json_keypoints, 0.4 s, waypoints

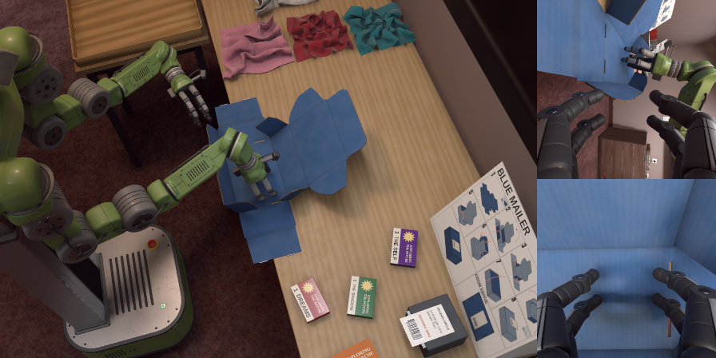R 605 -43 783, 26 0 -96, 0 -100 0, 66, tips 19 -41 147, 18 41 146, -18 41 146, -18 -41 146. L 469 218 839, 30 -92 -24, 0 -25 97, 55, tips 19 36 147, 18 -36 146, -18 -36 147, -18 36 147. Base. Camera 529 -974 2398, 5 50 -86, 97 -24 -9
{"right": {"points": [573.2, -43.1, 898.6, 605.0, 0.0, 782.9, 604.6, -86.1, 782.7], "thumb": [18.8, -41.4, 146.8], "index": [18.4, 40.7, 146.5], "middle": [-18.4, 41.2, 145.9], "ring": [-18.4, -41.3, 146.3]}, "left": {"points": [433.0, 328.4, 867.9, 469.2, 208.2, 876.0, 469.1, 226.9, 803.0], "thumb": [18.6, 35.6, 146.6], "index": [18.4, -35.8, 146.4], "middle": [-18.4, -36.0, 146.6], "ring": [-18.4, 35.9, 146.6]}, "base": [0.0, 0.0, 0.000]}

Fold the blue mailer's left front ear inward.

{"right": {"points": [572.3, -44.0, 892.4, 603.8, -0.9, 776.6, 603.3, -87.1, 776.4], "thumb": [18.8, -41.5, 146.8], "index": [18.4, 40.9, 146.5], "middle": [-18.4, 41.2, 146.9], "ring": [-18.4, -44.2, 147.6]}, "left": {"points": [430.8, 290.1, 841.2, 467.1, 170.0, 850.2, 466.8, 188.3, 776.6], "thumb": [18.6, 35.5, 146.5], "index": [18.4, -35.5, 146.7], "middle": [-18.4, -35.5, 146.5], "ring": [-18.4, 36.1, 146.6]}, "base": [-0.1, -0.1, 0.000]}
